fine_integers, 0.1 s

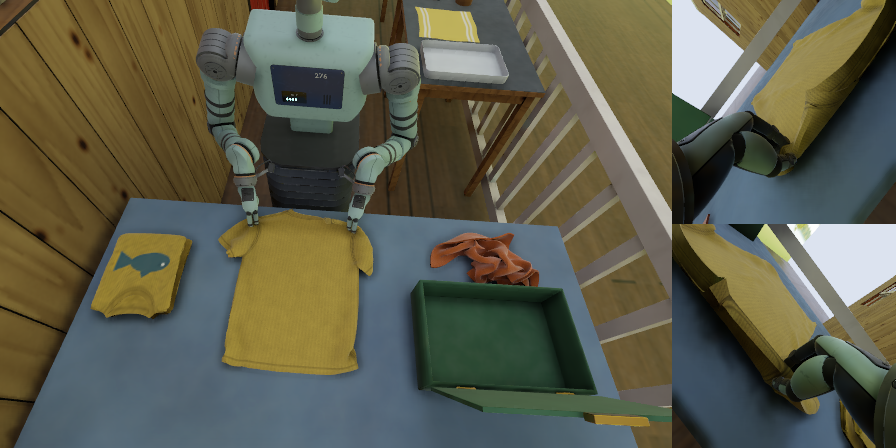R 336 -146 827, 13 0 -99, 97 18 13, 0, tips 12 38 102, 17 46 105, 3 46 104. L 333 152 826, 13 0 -99, -98 17 -13, 0, tips 12 -36 103, 17 -47 105, 4 -47 104. Base. Camera 875 85 1697, -53 2 -85, -5 100 5
33576,-14605,82657,19400,23351,1304,0,1243,3754,10233,1744,4648,10485,333,4591,10407,33260,15243,82611,-19611,23189,-1342,0,1216,-3638,10311,1743,-4712,10454,395,-4692,10424,0,0,0

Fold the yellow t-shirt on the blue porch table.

33576,-14663,82516,19233,23360,1395,0,1484,4988,9683,1706,3470,9998,386,4300,10280,33261,15183,82469,-19461,23214,-1479,0,1454,-5041,9694,1658,-3758,10031,368,-4342,10268,0,-13,1
